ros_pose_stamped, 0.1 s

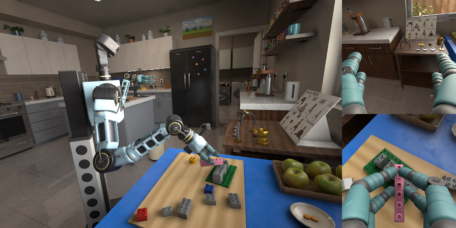R 481 -457 106, 70 -8 -71, -11 -99 0, 0, tips 19 -10 129, 19 6 129, -19 14 131, -19 -14 131. L 377 422 424, 91 -38 -19, -40 -90 -14, 112, tips 19 66 131, 19 -66 131, -19 -66 131, -19 66 131. Base. Camera 180 -997 439, 23 95 -23, 97 -25 -6
right_pose: {position: {x: 0.4811, y: -0.4574, z: 0.1060}, orientation: {x: 0.923, y: -0.051, z: 0.380, w: 0.023}}
right_gripper: {position: 0.0000}
right_thumb: {thumb_x: 0.0186, thumb_y: -0.0096, thumb_z: 0.1294}
right_index: {index_x: 0.0186, index_y: 0.0064, index_z: 0.1290}
right_middle: {middle_x: -0.0186, middle_y: 0.0143, middle_z: 0.1310}
right_ring: {ring_x: -0.0186, ring_y: -0.0138, ring_z: 0.1310}
left_pose: {position: {x: 0.3767, y: 0.4220, z: 0.4235}, orientation: {x: 0.744, y: -0.203, z: 0.631, w: 0.081}}
left_gripper: {position: 0.1117}
left_thumb: {thumb_x: 0.0186, thumb_y: 0.0661, thumb_z: 0.1310}
left_index: {index_x: 0.0186, index_y: -0.0662, index_z: 0.1310}
left_middle: {middle_x: -0.0186, middle_y: -0.0662, middle_z: 0.1310}
left_ring: {ring_x: -0.0186, ring_y: 0.0662, ring_z: 0.1310}
base: {forward: 0.0000, left: 0.0000, turn_left: 0.000}

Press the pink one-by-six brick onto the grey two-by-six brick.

right_pose: {position: {x: 0.4975, y: -0.4582, z: 0.1116}, orientation: {x: 0.909, y: -0.159, z: 0.379, w: 0.067}}
right_thumb: {thumb_x: 0.0186, thumb_y: -0.0046, thumb_z: 0.1274}
right_index: {index_x: 0.0186, index_y: -0.0011, index_z: 0.1250}
right_middle: {middle_x: -0.0186, middle_y: 0.0002, middle_z: 0.1250}
right_ring: {ring_x: -0.0186, ring_y: 0.0002, ring_z: 0.1250}
left_pose: {position: {x: 0.3766, y: 0.4219, z: 0.4236}, orientation: {x: 0.744, y: -0.203, z: 0.632, w: 0.081}}
